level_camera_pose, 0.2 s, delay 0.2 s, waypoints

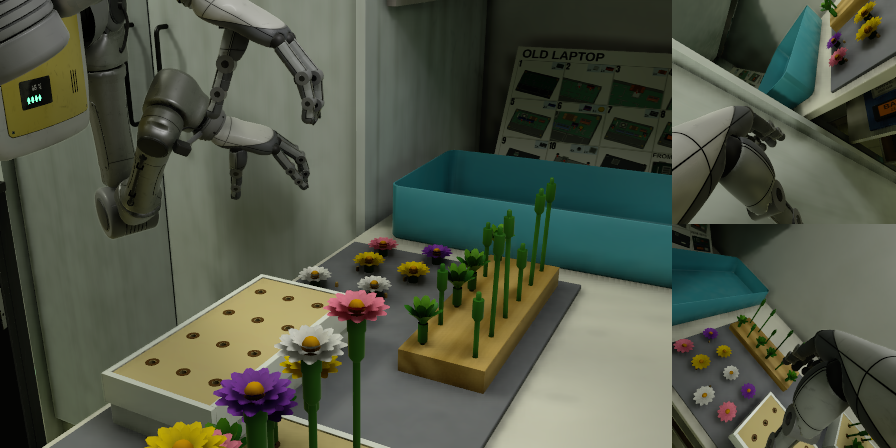R -90 176 905, 0 100 0, 98 0 -20, 104, tips 9 -10 133, 25 112 135, 7 113 135, -11 113 131. L -123 388 1270, 18 92 34, -98 21 -4, 104, tips 9 10 133, 25 -112 135, 6 -113 135, -11 -113 131. Base. Camera 459, 0 34 94, 100 1 0
R477544476500600500598500480104t500500500i500500500m500500500r500500500 L469597567518592534402521496104t500500500i500500500m500500500r500500500 B500500500

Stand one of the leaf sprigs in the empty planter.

R477544476500600500598500480088i494500500m498455482r499458491 L469597567518592534402520496104
